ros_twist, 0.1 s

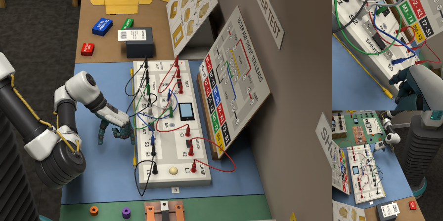R 191 -458 58, -33 -8 -94, 33 -94 -4, 62, tips 15 -5 124, 15 99 125, 6 44 75, -10 40 66, -22 39 59. Base. Camera -709 -829 1131, 70 17 -69, 26 -96 3

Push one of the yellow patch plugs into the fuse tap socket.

twist: {linear: {x: 0.001, y: -0.002, z: -0.101}, angular: {x: -0.07, y: 0.02, z: 0.08}}
gripper: {position: 0.062}
thumb: {thumb_x: 0.000, thumb_y: 0.000, thumb_z: 0.000}
index: {index_x: 0.000, index_y: 0.000, index_z: 0.000}
middle: {middle_x: 0.000, middle_y: 0.000, middle_z: 0.000}
ring: {ring_x: 0.000, ring_y: 0.000, ring_z: 0.000}
little: {little_x: 0.000, little_y: 0.000, little_z: 0.000}
cmd_vel: {linear: {x: 0.000, y: 0.000}, angular: {z: 0.00}}
